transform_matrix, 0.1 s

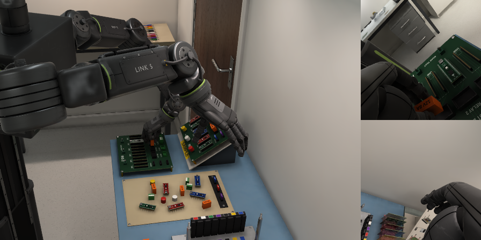R 560 -100 502, 0 0 -100, 100 0 0, 81, tips 13 -10 103, 18 89 104, 3 90 105, -11 90 102, -24 88 86. L 240 458 67, 0 -1 -100, 90 43 -1, 9, tips 12 -28 105, 20 -48 106, 5 -50 105, -8 -35 50, -18 -34 45. Base. Camera 640 -829 1020, -19 82 -54, 97 24 3
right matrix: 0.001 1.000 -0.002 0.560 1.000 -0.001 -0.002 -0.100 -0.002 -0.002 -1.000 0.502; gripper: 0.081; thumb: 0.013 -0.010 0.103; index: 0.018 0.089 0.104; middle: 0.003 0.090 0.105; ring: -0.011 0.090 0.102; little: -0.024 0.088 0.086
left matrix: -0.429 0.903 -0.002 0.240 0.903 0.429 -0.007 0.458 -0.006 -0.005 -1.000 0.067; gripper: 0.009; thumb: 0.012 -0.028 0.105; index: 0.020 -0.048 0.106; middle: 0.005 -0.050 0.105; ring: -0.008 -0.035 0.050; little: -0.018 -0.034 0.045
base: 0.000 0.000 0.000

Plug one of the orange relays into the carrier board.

right matrix: 0.001 1.000 -0.002 0.560 1.000 -0.001 0.000 -0.100 0.000 -0.002 -1.000 0.502
left matrix: -0.426 0.905 0.000 0.240 0.905 0.426 0.000 0.460 0.000 0.000 -1.000 0.057; gripper: 0.000; thumb: 0.013 -0.036 0.103; index: 0.019 -0.045 0.105; middle: 0.005 -0.048 0.104; ring: -0.008 -0.034 0.051
